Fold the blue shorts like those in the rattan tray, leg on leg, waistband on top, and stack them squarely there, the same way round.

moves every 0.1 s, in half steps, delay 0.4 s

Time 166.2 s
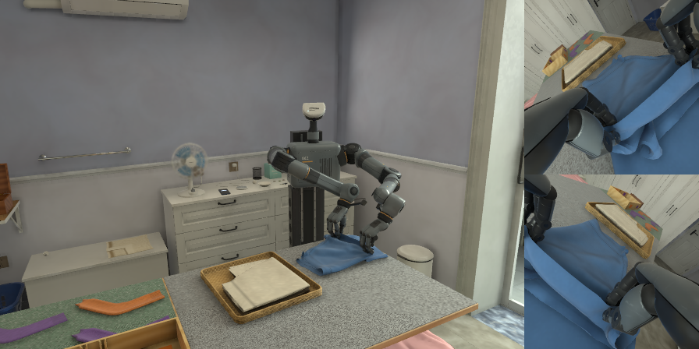C513 R589666642503600496420500441000t516537623i524551625m506556623r487548621e525580663 L612665603498600505593500536000t518458621i524442626m506444625r487453619e663610691

Rt505532485i498477489r500500499
Rt503519492i499489495m500502500r499508501 Lt501485493i499514494m500504497r499493501
Rt501494500i501512501m500515502r498520502 Lt499507500i500496498m500490499r498482502
Rt501476502i503528501m500524502r497529501 Lt498524502i501486499m500486499r497471502
Rt501472501i502526499m500521501r498522500 Lt498527502i502482499m500482499r498478501
Rr499511498 L500500500498502501500t499522502i502481500
Rt500492499i501508498r499507499 Lt500508500i501486499m500493500r500496500
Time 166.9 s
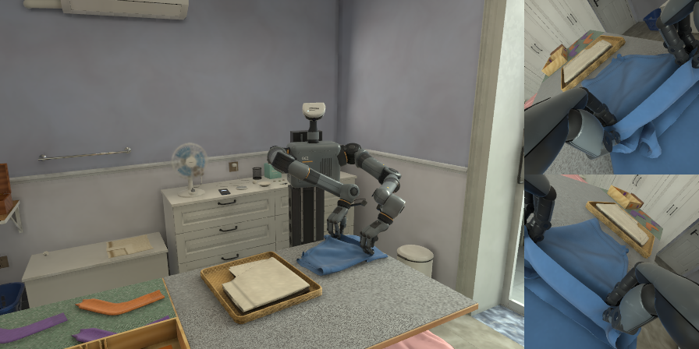C513 R589666642504600496420500441000t516538623i524552625m506556623r487550621e526580663 L613666603498600505593500536000t518458621i524442626m506443625r487452619e663611691

Ri500503500m500501500 L498500501500500500500t500501500i500496500r500498500
Li500502500
Rt500501500 Li500504501m500500501
hold
hold
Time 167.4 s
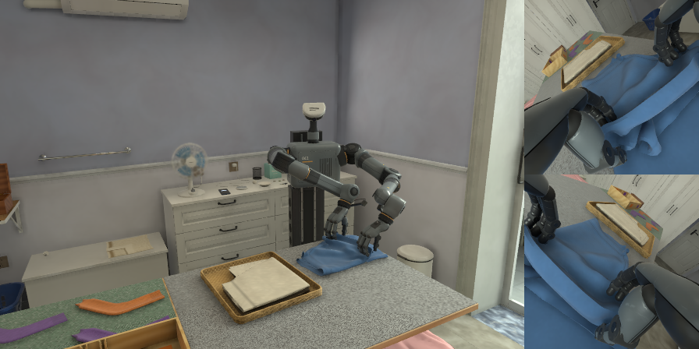C513 R589666642503600496420500441052t517512623i527579625m506581624r485577621e526580663 L613666603498600504593500535046t516485623i527421624m506424624r485424621e663611691

Li500501500
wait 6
R500486500 L500496500
R500470500 L500490500
R501448502 L500484500
R499436503 L500480500
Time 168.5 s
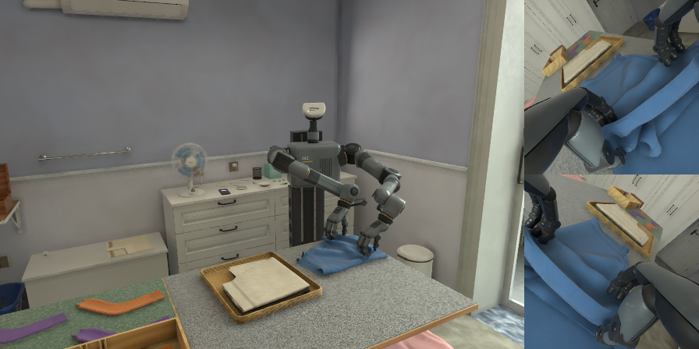C513 R589666642504600496420500441052t517513623i527581625m506581625r484581621e526580663 L613666603498600505593500536044t517484623i526423625m506423625r485423621e663611691

R498438501500494500500e487460505 L498476501
R498452501501488502500 L498474501
R496462502501480502500 L500474500
R493470503501474502500 L500474500
R486474503501472502500 L500474500
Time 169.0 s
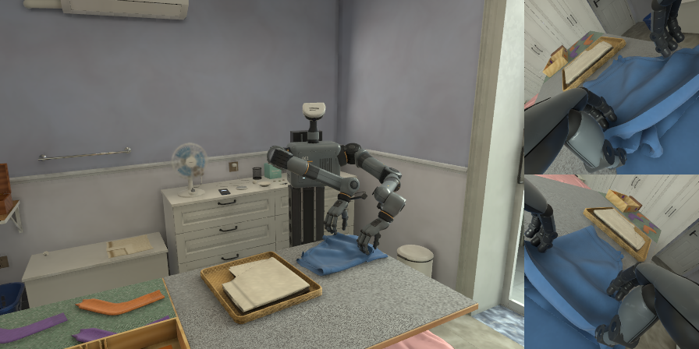C513 R589656642504600496420500441052t517513623i527581625m506581625r484581621e523576664 L613663603498600505593500536044t517484623i526423625m506423625r485423621e663610691

R483476505501472502500 L501474502
R479478506501470502500 L501476502
R478482509501470502500 L498476501
R473484509501472502500 L498478501
R473484509502472499500 L500480500
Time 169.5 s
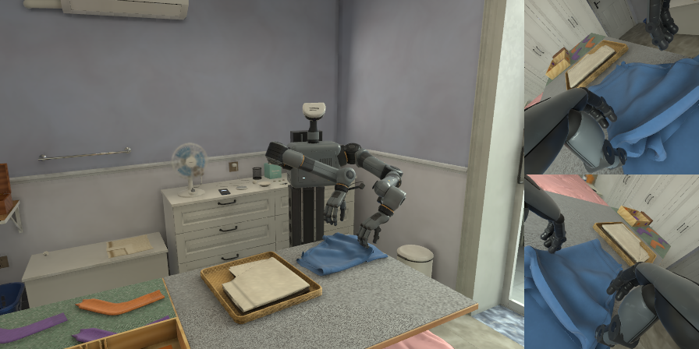C513 R587646642503600497432500426052t517513623i527581625m506581625r484581621e517568665 L613657603498600504593500536044t517484623i526423625m506423625r485423621e665607691

R471486509503472501500e447482519 L500482500
R470486510501470502500e448482521 L500482500e506486498
R470486510501470502500 L503482501
R471488508500472500500 L503482503
R471490508500472500500 L502484504500502500500
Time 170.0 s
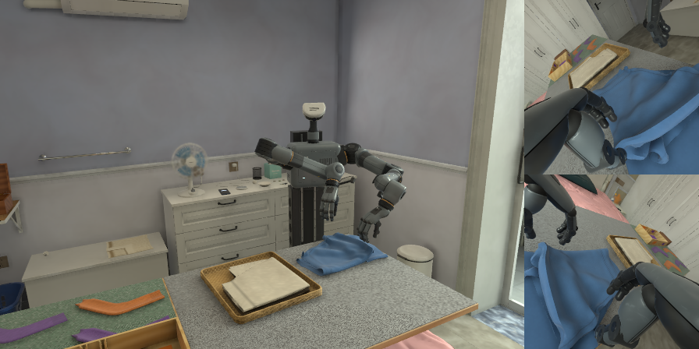C513 R581641644503600498455499411052t517513623i527581625m506581625r484581621e504564668 L613651603498600505593500536044t517484623i526423625m506423625r485423621e666605691

R473492507501472502500 L503484503497502499500
R478494505501480502500 L503488503
R488496503500488500500 L503492503
R494498502500490500500 L503496503
R505500507503486501500e475550497 L503496501
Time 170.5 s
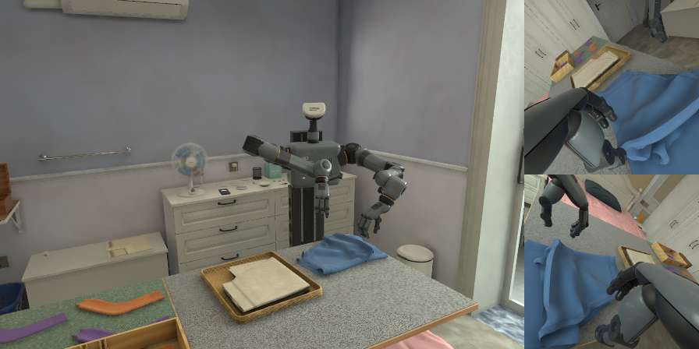C513 R573637647502600499481499402052t517513623i527581625m506581625r484581621e489561675 L613646604498600504594500535044t517484623i526423625m506423625r485423621e667602691

R506500509503486501500e468614489 L501496502
R488496498500492500500e457646500 L501494502
R478494494500490500500e462654518 L502492504500502500500e503498501
R480494498500484500500e471650529 L504490505
R483494500500480500500e486640536 L507488508
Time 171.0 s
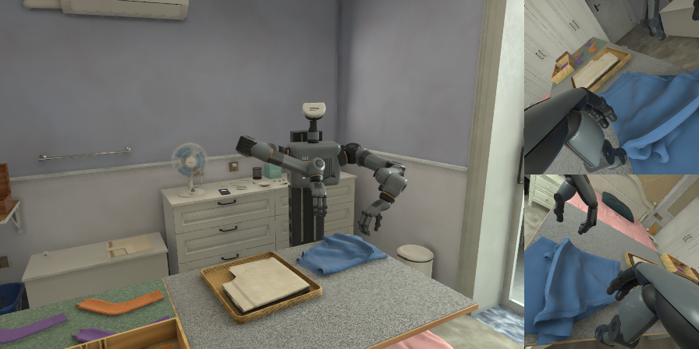C513 R570636648500600499497499400052t517513623i527581625m506581625r484581621e482565679 L614644604499600503594500535044t517484623i526423625m506423625r485423621e668602691

R485494500498476501500e495622541 L510486509
R484492498498474501500e502604542 L512484508
R484492498500472500500e506588541 L511486511500502500500
R483492496500472500500e507570538 L512484513
R484492498500470500500e503550533 L513486512
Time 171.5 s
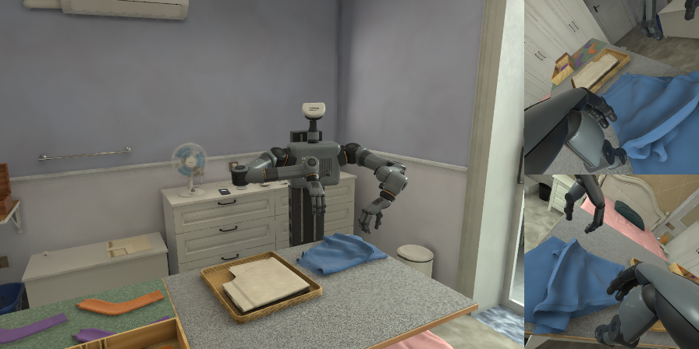C513 R566635648500600500510500401052t517513623i527581625m506581625r484581621e473603683 L615641605499600503594500534044t517484623i526423625m506423625r485423621e669601692

R486492497498470501500e497532529 L513486512497500499500
R486492497498472501500e489512522 L516486513
R486490497500472500500e483498518 L517486515500502500500
R486492497500470500500 L518488517
R486492497500470500500 L517488515500502500500
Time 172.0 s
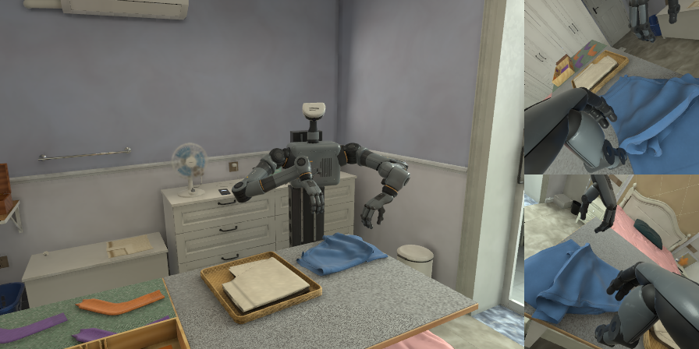C513 R561633647500600500536500407052t517513623i527581625m506581625r484581621e474624694 L618637608499600503594500533044t517484623i526423625m506423625r485423621e673600694

R486494497500472500500 L518488517
R486492497500472500500 L520488518
R486492497500472500500 L520488518
R488494496502470499500 L520490518499502498500
R488494496502470499500 L523490519
